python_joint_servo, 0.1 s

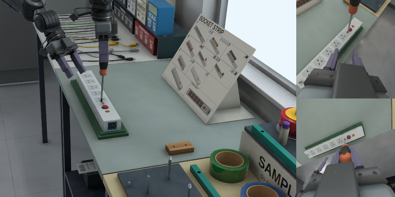R joints 76 22 -128 130 -66 -37 -133, 203 -143 228, 2 -5 -100, -54 -84 3, 32. L joints -10 36 -56 106 -21 -23 3, 179 -8 131, 12 -70 -71, -99 -17 0, 46. Torso joints 698. Base. Camera -618 -1310 786, 59 67 -44, 77 -64 5
right.servo_j([1.331, 0.388, -2.238, 2.260, -1.143, -0.652, -2.319])
right.gripper.move(0.032)
left.servo_j([-0.177, 0.628, -0.977, 1.850, -0.373, -0.398, 0.056])
left.gripper.move(0.046)
torso.move(0.698)
base.move(0.000, 0.000, 0.000)

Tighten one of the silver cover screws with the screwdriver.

right.servo_j([1.345, 0.383, -2.231, 2.279, -1.166, -0.642, -2.291])
right.gripper.move(0.000)
